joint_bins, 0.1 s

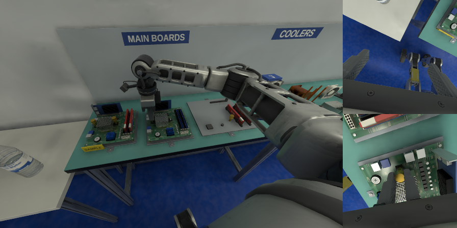R joints 81 26 -79 88 -98 97 167, 482 -96 67, 0 0 -100, 96 -29 0, 16. L joints 111 65 -85 101 104 -111 39, 403 330 234, 0 0 -100, 0 -100 0, 110. Torso joints 387. Base. Camera 117 -33 408, 68 -29 -68, -39 -92 0

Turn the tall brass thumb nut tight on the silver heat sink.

129 128 127 128 129 127 87 61 128 128 128 128 128 128 128 255 128 128 128 128
